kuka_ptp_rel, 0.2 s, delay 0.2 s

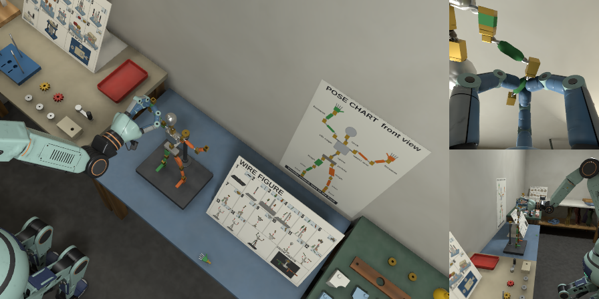R joints 29 13 124 152 63 126, 566 -200 1099, 100 -6 2, 5 96 27, 8, tips 0 -15 131, 8 7 131, -8 6 131. Torso joints 186. Base. Camera 63 -682 2192, 41 18 -89, 56 -82 9

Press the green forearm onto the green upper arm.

PTP_REL {A1 -0.01, A2 -0.15, A3 0.00, A4 -0.03, A5 -0.12, A6 0.07}
GRIP(0.0)
SET_thumb({thumb_x 0.0, thumb_y -9.8, thumb_z 7.4})
SET_index({index_x 0.8, index_y 9.8, index_z 4.3})
SET_middle({middle_x -0.1, middle_y 8.9, middle_z 4.3})
